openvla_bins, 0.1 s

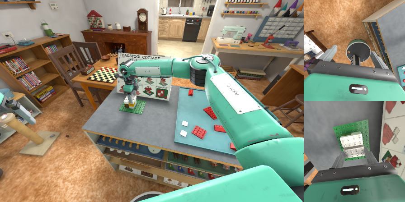R -129 -21 730, -1 74 68, 22 -66 72, 63. L -448 88 338, 0 73 68, 81 -39 43, 110. Base. Camera 561, 0 -73 -68

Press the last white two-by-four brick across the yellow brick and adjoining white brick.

127 129 128 129 128 127 122 128 128 128 128 128 128 255 128 128 128
